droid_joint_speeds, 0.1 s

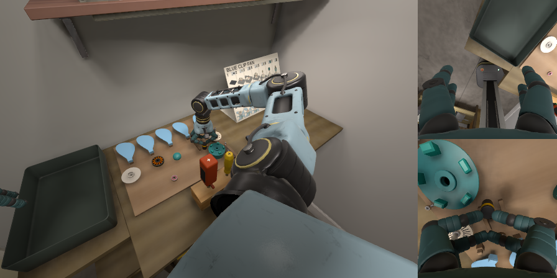R joints 44 92 -68 91 90 -65 -41, 369 -544 833, 0 -1 -100, 76 65 0, 11, tips 19 -13 109, 19 14 109, -19 6 108, -19 -6 108. L joints 106 18 -92 76 -75 96 -31, 510 46 1079, 0 0 -100, 0 -100 0, 112, tips 19 66 131, 19 -66 131, -19 -66 131, -19 66 131. Torso joints 698. Base. Head -62 45. Camera 92 -74 1400, 33 -62 -71, -88 -47 0

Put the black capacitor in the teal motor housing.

[0.05, 0.08, 0.06, 0.07, 0.04, -0.12, 0.03, 1.00, 0.000, 0.011, -0.009, 0.000, 0.000, 0.000, 0.000, -0.012, -0.005, 0.000, 0.012, -0.005, 0.00, 0.00, 0.00, 0.00, 0.00, 0.00, 0.00, 0.00, 0.000, 0.000, 0.000, 0.000, 0.000, 0.000, 0.000, 0.000, 0.000, 0.000, 0.000, 0.000, 0.000, 0.000, 0.000, 0.00, 0.00, 0.00]
